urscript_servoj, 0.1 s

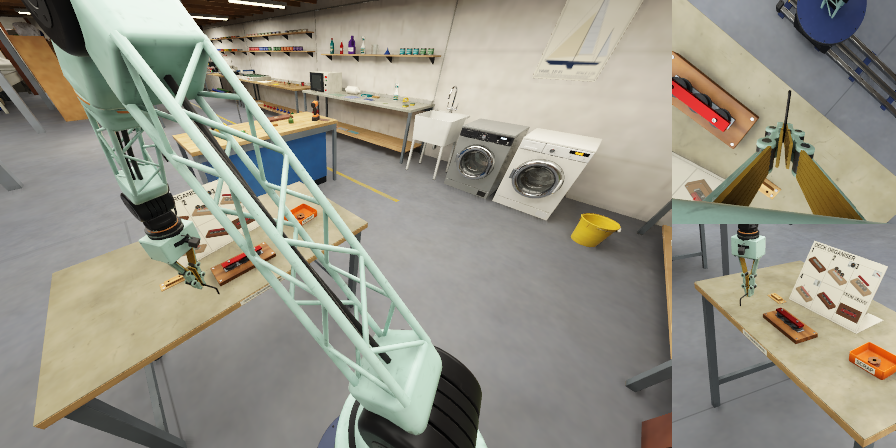R joints -14 40 107 0 33 -17, 751 179 114, 0 0 -100, -52 85 0, 3. Torso joints 166. Base. Camera 44 152 769, 59 -53 -61, -67 -74 0
servoj([-0.2448, 0.6972, 1.8716, -0.0036, 0.5782, -0.2998])
rq_move(251)
set_torso([0.166])
set_base([0.000, 0.000, 0.0000])

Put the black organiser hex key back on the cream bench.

servoj([-0.2726, 0.6960, 1.8744, 0.0043, 0.5690, -0.6022])
rq_move(255)
set_base([0.000, 0.000, -0.0001])
